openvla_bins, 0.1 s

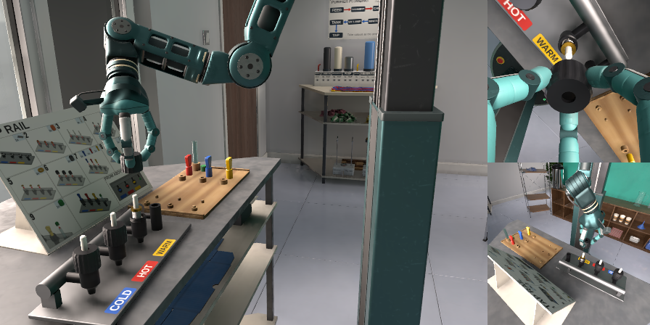R -228 -11 853, 3 96 29, -19 -28 94, 35, tips 0 -26 151, 22 13 152, -23 13 151. Base. Camera 439, -3 -96 -29

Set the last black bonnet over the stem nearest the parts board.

128 137 131 127 128 126 36 128 128 128 128 128 128 128 128 128 128 128 128
